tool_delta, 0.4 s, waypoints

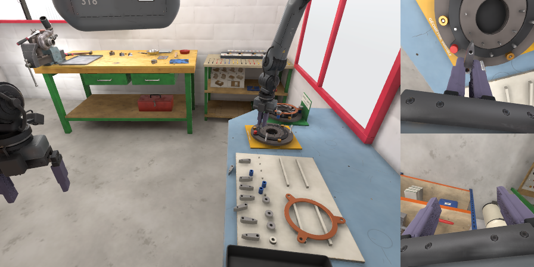R -362 354 352, 0 100 0, 95 0 30, 94. L 293 505 929, 0 100 0, 81 0 -59, 13. Base. Camera 613, -1 52 86, 100 1 0

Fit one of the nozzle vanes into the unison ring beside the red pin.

R500500500 L515503520499500477487 B500500500
